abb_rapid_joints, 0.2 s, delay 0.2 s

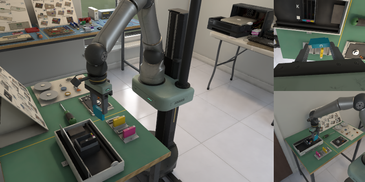R joints -32 25 -5 95 2 60 15, 503 245 161, 0 0 -100, 19 -98 0, 56. Torso joints 457. Camera 805 908 677, -50 -69 -52, -82 57 3
MoveAbsJ [-31.8,25.0,-5.0,95.4,2.4,59.9,14.9], vmax, fine, tool0;
g_MoveTo 55.9;
Set_torso [456.8];

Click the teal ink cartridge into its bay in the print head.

MoveAbsJ [-25.2,31.8,4.2,83.8,-2.5,64.2,-23.5], vmax, fine, tool0;
g_MoveTo 46.1;
